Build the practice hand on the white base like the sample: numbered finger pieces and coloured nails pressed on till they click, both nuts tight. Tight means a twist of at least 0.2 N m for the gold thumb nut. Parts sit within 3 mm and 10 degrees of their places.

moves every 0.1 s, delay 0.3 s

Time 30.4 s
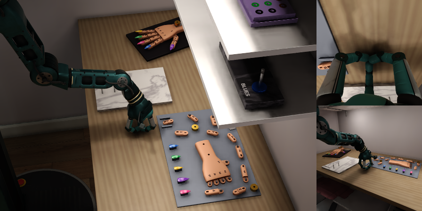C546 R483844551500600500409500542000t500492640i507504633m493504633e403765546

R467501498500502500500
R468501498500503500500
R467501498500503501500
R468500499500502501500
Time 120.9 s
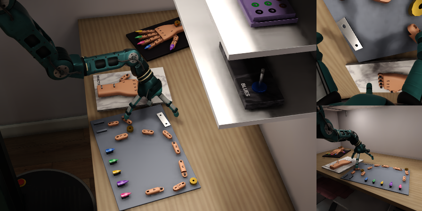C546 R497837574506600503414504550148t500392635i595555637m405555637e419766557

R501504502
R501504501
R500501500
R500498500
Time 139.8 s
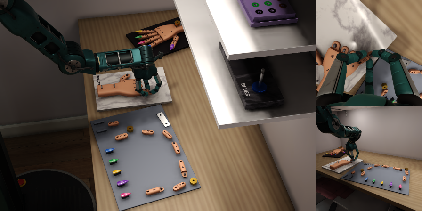C546 R494833593514599499526495404017t500484652i515508652m486508652e430760557

R499500501499501498500t500506498i497498499m506494497
R499499501499501498500i498498499m506494497
R500499500499501498500i498498499m506493497
R500500500499500498500i497497498m506493496
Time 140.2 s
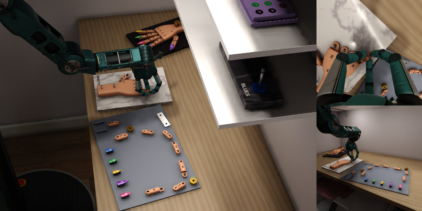C546 R494833593515599498526494404017t500483652i514508652m486508652e429761557

R500502500i497497498m506493496
R500504500i497498498m506493496
R500504500i498498499m505494497
R500504500i498498499m505493496
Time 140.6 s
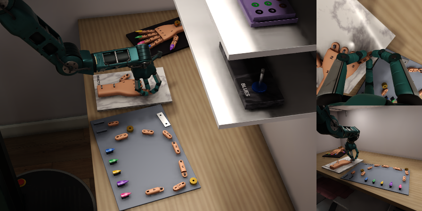C546 R494833593518598496525492404017t500484652i515508652m486508652e427762557

R500504500i498498499m505493496
R500504500i498498499m506493496
R500503500i498498499m506493497
Ri498497499m505493497
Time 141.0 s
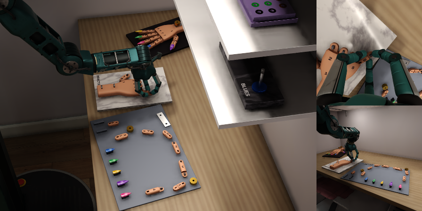C546 R494835593518598496525492404017t500484652i515508652m486508652e427761557

Ri497497499m505494497
Ri497497499m505493497
Ri497497499m505493497
Ri498497498m505493496
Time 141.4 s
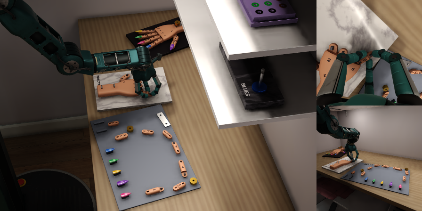C546 R494836593518598496525492404017t500484652i515509652m486508652e428761558

Rt500504498i498498499m504495497
Rt500501499i499499499m501498499
Rt500499500i501500500m499500500
Rt500499500i501501500m499501500
Rt500498500i502501500m498501500
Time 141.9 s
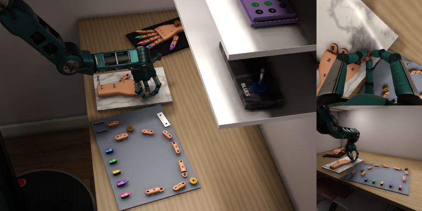C546 R494836593518598496525492404017t500483652i515509652m486508652e428761558

hold
R500499500
R500496500
R500492500
